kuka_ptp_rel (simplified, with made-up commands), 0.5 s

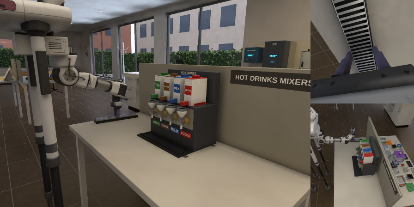R joints -7 72 -88 64 73 -84 78, 715 409 777, -1 1 -100, -10 -100 -1, 52. Torso joints 680. Base. Camera -32 -1114 1246, 59 78 -21, 80 -60 0

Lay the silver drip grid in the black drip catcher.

PTP_REL {A1 -0.24, A2 -0.21, A3 -0.24, A4 -0.27, A5 -0.40, A6 0.09, A7 0.08}
GRIP(63.6)
